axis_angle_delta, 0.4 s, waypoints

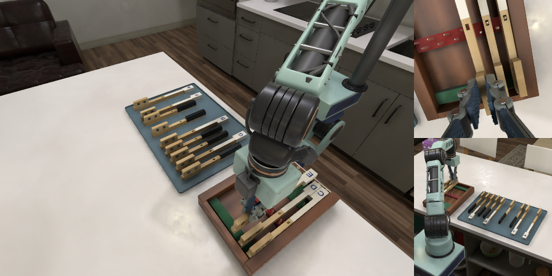R 578 325 107, -1 -1 -100, -5 100 -1, 11. Base. Camera 770 459 562, -35 -60 -72, -86 51 -1

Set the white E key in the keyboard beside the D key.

position: 0.0 -0.1 -2.1; gripper: 0.0
base: 0.0 0.0 0.0
